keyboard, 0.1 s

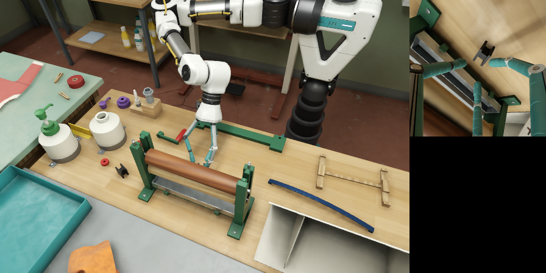R -46 758 565, -18 87 -47, 98 14 -12, 46, tips 0 -29 200, 26 15 199, -25 14 200. Base. Camera 830, -4 75 66, 100 5 0

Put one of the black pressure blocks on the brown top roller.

> a1 f11
